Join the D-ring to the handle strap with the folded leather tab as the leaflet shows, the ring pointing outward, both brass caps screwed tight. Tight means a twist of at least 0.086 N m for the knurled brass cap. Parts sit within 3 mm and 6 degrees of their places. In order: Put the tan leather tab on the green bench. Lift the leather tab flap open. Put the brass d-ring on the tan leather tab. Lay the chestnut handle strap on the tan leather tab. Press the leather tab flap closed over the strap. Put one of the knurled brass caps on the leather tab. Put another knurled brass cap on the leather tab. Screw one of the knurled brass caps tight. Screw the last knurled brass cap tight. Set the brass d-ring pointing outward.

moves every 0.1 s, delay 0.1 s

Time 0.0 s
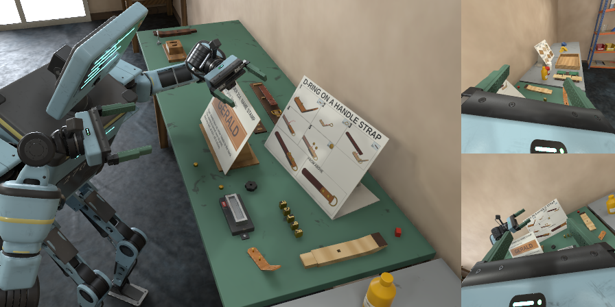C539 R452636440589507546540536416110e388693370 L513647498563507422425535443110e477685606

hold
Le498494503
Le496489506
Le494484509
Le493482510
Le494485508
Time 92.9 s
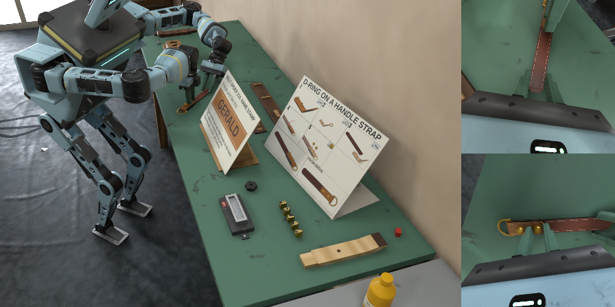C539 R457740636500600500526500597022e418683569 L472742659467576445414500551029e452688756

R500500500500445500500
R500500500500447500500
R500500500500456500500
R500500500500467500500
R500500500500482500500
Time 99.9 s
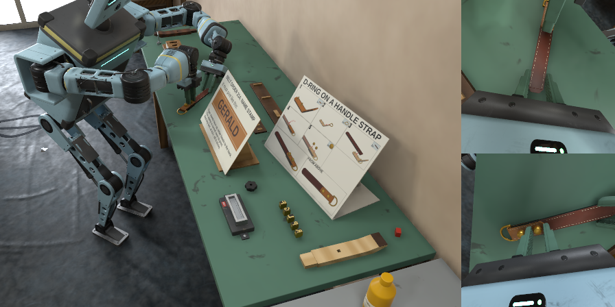C539 R457740636500600500546500589022e418684569 L472742659467576445414500551029e452688756

R500500500500444500500
R500500500500444501500
R500500500500446501500
R500500500500455500500
R500500500500468500500
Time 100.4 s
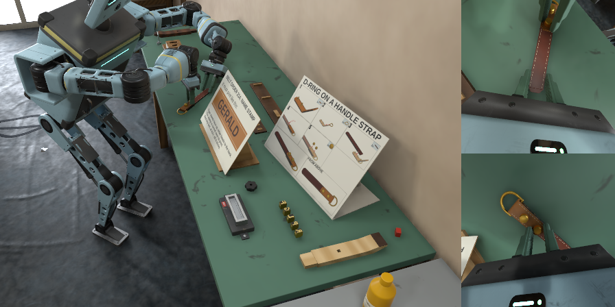C539 R457740636500600500449500586022e418683569 L472742659467576445414500551029e452688756

R500500500500483500500
hold
hold
R500500500500500500478
hold
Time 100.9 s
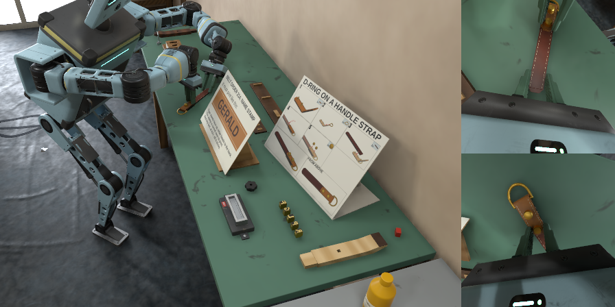C539 R457740636500600500431500573021e418683569 L472742659467576445414500551029e452688756

hold
hold
R500500500500504500500
R500500500500523500500
R499500501500544500500
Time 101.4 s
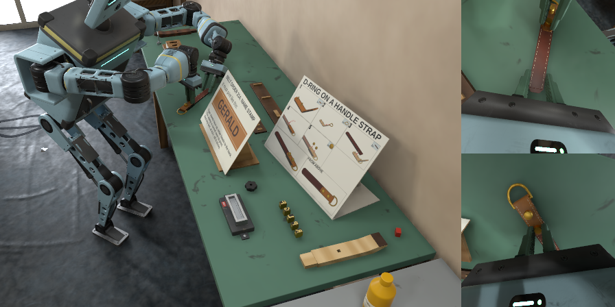C539 R457740636500600500436500577015e418683569 L472742659467576445414500551029e452688756

R499500501500554500500
R498500502500555500500
R498500501500556500500e500497500
R499500501500556500500
R500500501500556500500
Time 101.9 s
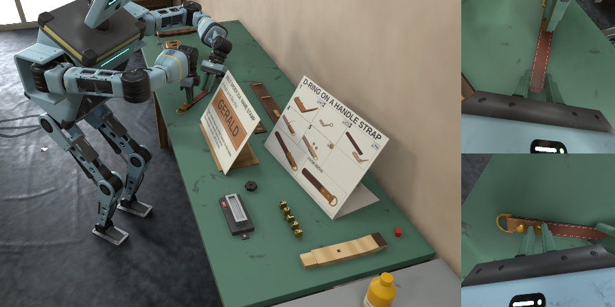C539 R456740636500600500539501592015e418683569 L472742659466576445415500552029e452688755

R500500501501557500500
R500500501501556499500
R499500501500556499500
R500500501500556500500
R500500502500555500500
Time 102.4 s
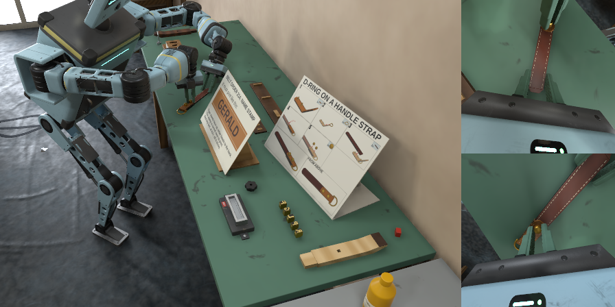C539 R456740636500600500599500513015e418683569 L472742659466576445415500552029e452688756

R500501502500556500500
R500501502501556499500
R500501501501556499500
R500501501500556500500
R501501501500556500500
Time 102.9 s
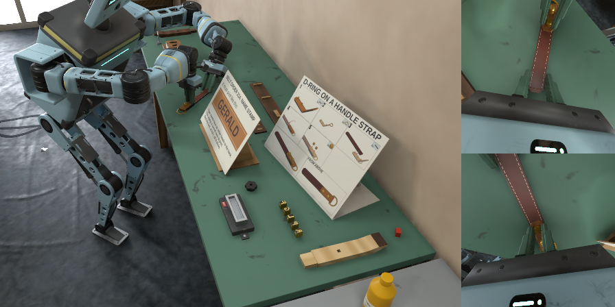C539 R456740636500600500570500428015e418684568 L472742659466577445415500552029e452688756

R501501501500556499500
R501501501500556499500
R501501501500556500500
R501501500500556500500
R500501500500556499500
